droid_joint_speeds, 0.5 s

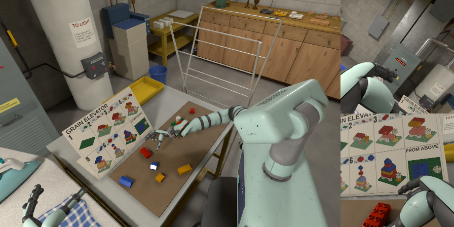R joints 7 58 -21 112 25 -33 116, 500 -286 58, 46 68 -57, 83 -56 0, 55, tips 13 -6 104, 13 85 105, 5 37 62. L joints 52 85 -16 112 111 -37 97, 508 206 496, 17 -98 -13, -98 -18 3, 81, tips 13 10 103, 18 -89 104, 3 -89 105. Torso joints 263. Base. Camera 228 335 893, 19 -71 -68, -97 -24 -1

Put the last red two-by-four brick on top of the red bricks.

[0.12, -0.27, -0.09, -0.17, -0.14, -0.04, -0.05, 0.33, 0.000, 0.000, 0.000, 0.000, 0.000, 0.000, 0.000, 0.000, 0.000, 0.00, 0.00, 0.00, 0.00, 0.00, 0.00, 0.00, 0.00, 0.000, 0.000, 0.000, 0.000, 0.000, 0.000, 0.000, 0.000, 0.000, 0.000, 0.000, 0.000, 0.000]
